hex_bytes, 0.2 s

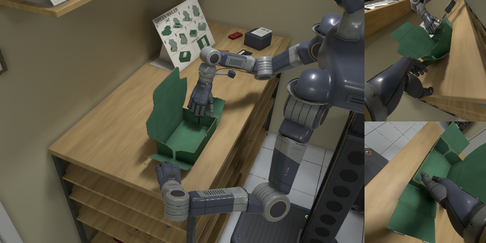R 104 877 1144, 13 95 29, -44 32 -84, 0, tips 64 95 80, 23 80 105, 5 84 111, -13 79 106, -32 69 91. L -46 888 755, -24 86 45, -2 45 -89, 48, tips 15 -15 125, 21 -78 126, 4 -78 125, -12 -79 122, -28 -81 109. Base. Camera 1762, 0 64 77, 100 0 0

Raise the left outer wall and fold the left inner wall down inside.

800800800800800800FFF8008008008008008008008008008008008008008008007EC6937CB95A7CD84D80E800800800800800800800800800800800800800800800800800800
